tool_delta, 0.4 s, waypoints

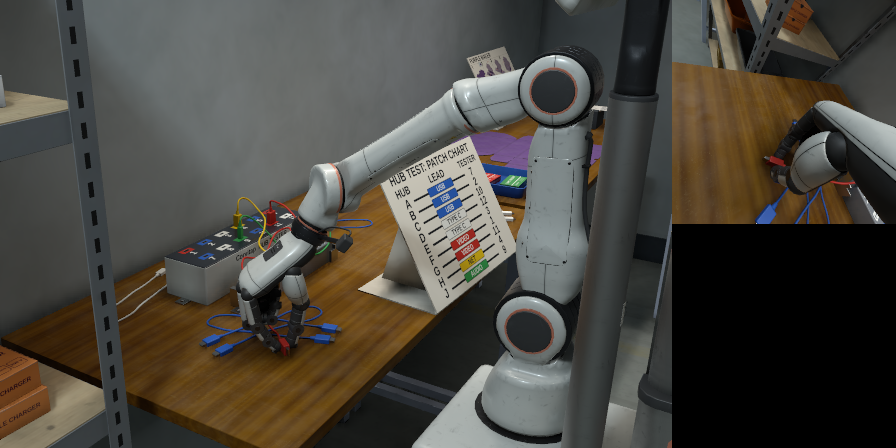R -98 660 1151, 10 99 2, -97 10 -22, 2, tips 21 44 177, 28 73 176, 9 62 106, -14 57 94, -30 56 84. Base. Camera 1560, 0 36 93, 100 -1 0

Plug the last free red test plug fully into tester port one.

R500499496500500501498t502516496i497493496m500499495r500500496l501500496 B500500500
